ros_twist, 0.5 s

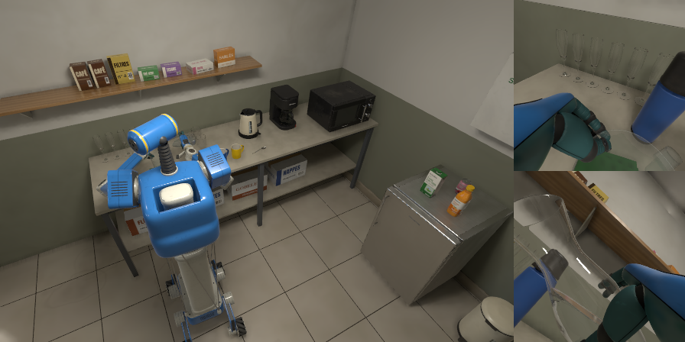R 761 -153 206, 83 6 -55, 55 -6 83, 96, tips 15 -11 123, 22 104 125, 4 96 127. L 741 75 144, 38 -61 -70, -70 -68 22, 0, tips 14 -38 124, 20 -49 124, 1 -51 125. Base. Camera -1048 28 1433, 69 -30 -66, -39 -92 1

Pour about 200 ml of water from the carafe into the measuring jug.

right_twist: {linear: {x: -0.004, y: 0.012, z: 0.027}, angular: {x: -0.38, y: -0.14, z: -0.01}}
right_gripper: {position: 0.080}
right_thumb: {thumb_x: 0.005, thumb_y: 0.030, thumb_z: 0.005}
right_index: {index_x: -0.002, index_y: -0.015, index_z: -0.003}
right_middle: {middle_x: 0.002, middle_y: -0.004, middle_z: -0.004}
left_twist: {linear: {x: 0.000, y: 0.000, z: 0.000}, angular: {x: 0.00, y: 0.00, z: 0.00}}
left_gripper: {position: 0.000}
left_thumb: {thumb_x: 0.000, thumb_y: 0.000, thumb_z: 0.000}
left_index: {index_x: 0.000, index_y: 0.000, index_z: 0.000}
left_middle: {middle_x: 0.000, middle_y: 0.000, middle_z: 0.000}
cmd_vel: {linear: {x: 0.000, y: 0.000}, angular: {z: 0.000}}
